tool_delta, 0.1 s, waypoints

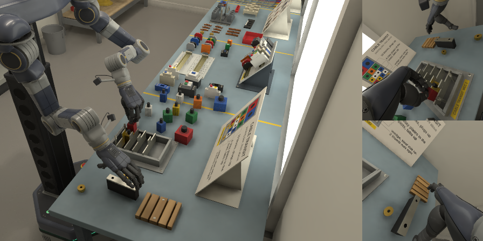R -170 863 733, -4 100 -8, 91 0 -41, 96, tips 15 -36 106, 21 130 107, 4 130 108, -12 131 105, -31 124 85. L -167 847 1032, 1 100 -4, -64 4 77, 5, tips 15 -36 124, 24 -56 126, 6 -57 125, -10 -43 56, -22 -41 51. Base. Camera 960, 3 63 77, 100 -5 0

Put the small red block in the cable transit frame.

R499500500499500499500t500501501i500500500m500500500r500500500l500501499 L499501514500500500495t501491497i499506498m501504498r500501500l501501501 B501500500
